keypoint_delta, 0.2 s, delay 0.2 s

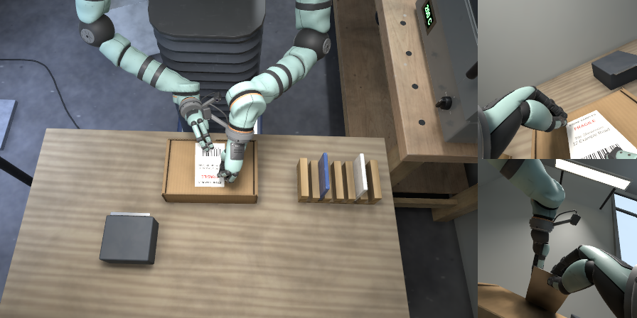R -69 848 392, 42 33 -84, -12 -90 -41, 0, tips 12 34 103, 17 42 104, 3 44 105. L -36 846 317, -34 94 -5, -15 -1 99, 0, tips 12 -35 105, 18 -42 106, 3 -42 105. Camera 977, 1 92 39, 100 -1 0

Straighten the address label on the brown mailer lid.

R500522509500499499500499499t501508497i500493497m500498499 L476521502499501505500501496t501497499i499503499m500501500
